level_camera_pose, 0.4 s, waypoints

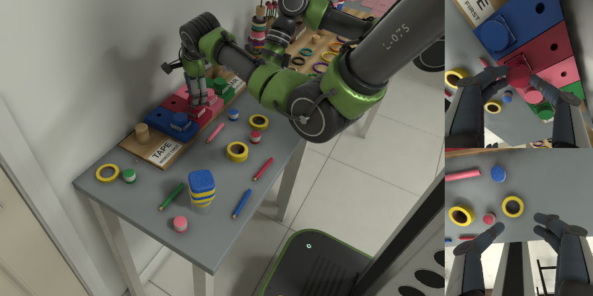R 146 577 769, -1 100 0, 53 0 85, 47, tips 0 -32 146, 12 32 146, -12 32 147. L -60 596 764, 1 100 -2, -38 3 93, 31, tips 0 25 144, 12 -24 146, -12 -24 146. Base. Camera 689, 2 72 69, 100 -3 0
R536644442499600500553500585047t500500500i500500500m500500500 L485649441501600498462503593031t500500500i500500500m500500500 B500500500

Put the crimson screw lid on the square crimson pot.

R536644442499600500553500585104t500467502i500530503m500533502 L485649441501600498462503593016t500489497i500512497m500509498
